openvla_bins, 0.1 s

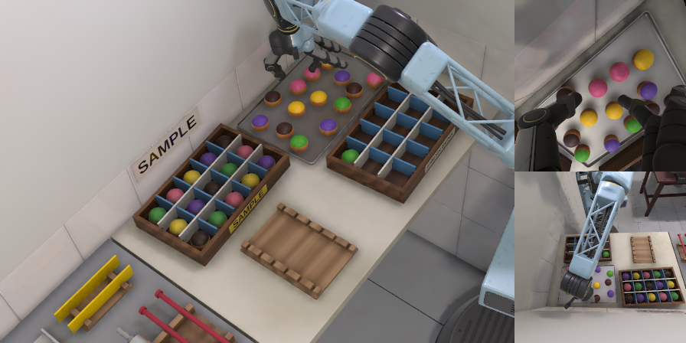R 108 -277 2056, 16 51 85, 97 -24 -4, 63, tips 0 -45 176, 30 121 161, 0 42 178, -30 123 158. Base. Camera 1508, -13 -63 -77

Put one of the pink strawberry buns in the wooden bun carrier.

128 131 132 128 128 128 107 128 128 128 128 128 128 128 128 128 128 128 128 128 128 128
